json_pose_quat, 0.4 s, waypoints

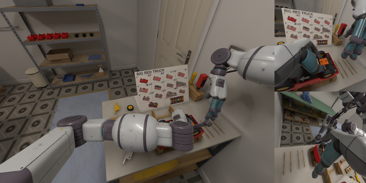R 607 -387 206, 0 0 -100, -93 36 0, 119, tips 18 -19 150, 31 140 150, 6 144 153. L 550 -269 126, 18 -61 -77, -96 -28 0, 19, tips 21 -30 153, 23 -84 155, 9 -55 83. Base. Camera 195 2 662, 76 2 -66, 2 -100 0
{"right": {"position": [0.607, -0.387, 0.206], "rotation": [0.002, -0.565, 0.825, 0.002], "gripper": 0.119, "thumb": [0.018, -0.019, 0.150], "index": [0.031, 0.140, 0.150], "middle": [0.006, 0.144, 0.153]}, "left": {"position": [0.550, -0.269, 0.126], "rotation": [0.202, 0.755, -0.563, 0.269], "gripper": 0.019, "thumb": [0.021, -0.030, 0.153], "index": [0.023, -0.084, 0.155], "middle": [0.009, -0.055, 0.083]}, "base": [0.000, 0.000, 0.000]}

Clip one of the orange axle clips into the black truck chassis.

{"right": {"index": [0.031, 0.141, 0.149], "middle": [0.006, 0.143, 0.153]}, "left": {"position": [0.551, -0.272, 0.137], "gripper": 0.021, "thumb": [0.022, -0.028, 0.153], "middle": [0.009, -0.055, 0.084]}}
